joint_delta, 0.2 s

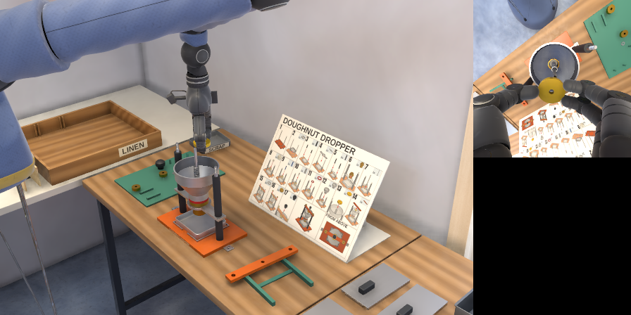R joints 108 41 -121 124 -67 1 120, 621 -205 290, 0 0 -100, 65 76 0, 38, tips 0 -34 159, 15 27 160, -15 27 160. Torso joints 887. Base. Camera -269 -1366 1036, 58 66 -48, 74 -67 -3

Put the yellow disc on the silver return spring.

R498493502504498497511485t500505498i500496499m500496499 B500500500
